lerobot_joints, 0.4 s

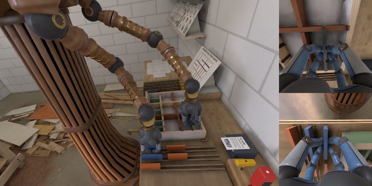R joints -74 49 133 115 -34 -79 -109, 401 -289 59, 0 0 -100, 70 71 0, 21, tips 0 -20 180, 21 0 180, 1 21 179, -20 0 179. L joints 1 62 -105 60 69 -65 -69, 658 -114 75, 2 1 -100, 73 68 2, 18, tips 0 18 178, 20 -3 179, 2 -20 179, -19 1 178. Torso joints 631. Base. Camera 456 -780 793, -12 82 -56, 99 5 -13
{"right_j1.pos": -73.5, "right_j2.pos": 49.2, "right_j3.pos": 132.9, "right_j4.pos": 114.9, "right_j5.pos": -34.3, "right_j6.pos": -79.0, "right_j7.pos": -109.0, "right_grip.pos": 11, "right_thumb_x.pos": 0.0, "right_thumb_y.pos": -19.6, "right_thumb_z.pos": 179.6, "right_index_x.pos": 20.6, "right_index_y.pos": 0.3, "right_index_z.pos": 179.9, "right_middle_x.pos": 0.5, "right_middle_y.pos": 20.8, "right_middle_z.pos": 179.4, "right_ring_x.pos": -20.0, "right_ring_y.pos": -0.4, "right_ring_z.pos": 179.4, "left_j1.pos": 1.0, "left_j2.pos": 62.0, "left_j3.pos": -104.7, "left_j4.pos": 60.4, "left_j5.pos": 69.1, "left_j6.pos": -64.8, "left_j7.pos": -68.6, "left_grip.pos": 9, "left_thumb_x.pos": 0.0, "left_thumb_y.pos": 18.2, "left_thumb_z.pos": 178.2, "left_index_x.pos": 20.3, "left_index_y.pos": -3.3, "left_index_z.pos": 178.6, "left_middle_x.pos": 2.4, "left_middle_y.pos": -19.7, "left_middle_z.pos": 178.6, "left_ring_x.pos": -18.6, "left_ring_y.pos": 1.4, "left_ring_z.pos": 178.2, "t1.pos": 631.3, "forward.pos": 0.0, "left.pos": 0.0, "turn_left.pos": 0.0}

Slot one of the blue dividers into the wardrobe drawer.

{"right_j1.pos": -73.8, "right_j2.pos": 49.9, "right_j3.pos": 132.3, "right_j4.pos": 116.7, "right_j5.pos": -34.8, "right_j6.pos": -80.2, "right_j7.pos": -109.3, "right_grip.pos": 1, "right_thumb_x.pos": 0.0, "right_thumb_y.pos": -10.9, "right_thumb_z.pos": 173.8, "right_index_x.pos": 7.7, "right_index_y.pos": -0.4, "right_index_z.pos": 172.2, "right_middle_x.pos": -0.2, "right_middle_y.pos": 8.4, "right_middle_z.pos": 172.3, "right_ring_x.pos": -8.7, "right_ring_y.pos": 0.1, "right_ring_z.pos": 172.6, "left_j1.pos": 11.1, "left_j2.pos": 65.4, "left_j3.pos": -107.3, "left_j4.pos": 77.4, "left_j5.pos": 66.3, "left_j6.pos": -69.6, "left_j7.pos": -55.0, "left_grip.pos": 19, "left_thumb_x.pos": 0.0, "left_thumb_y.pos": 27.8, "left_thumb_z.pos": 179.3, "left_index_x.pos": 28.1, "left_index_y.pos": -0.3, "left_index_z.pos": 179.0, "left_middle_x.pos": 0.4, "left_middle_y.pos": -27.8, "left_middle_z.pos": 178.9, "left_ring_x.pos": -26.9, "left_ring_y.pos": -0.1, "left_ring_z.pos": 179.0, "t1.pos": 630.4, "forward.pos": -0.1, "left.pos": 0.1, "turn_left.pos": 0.0}
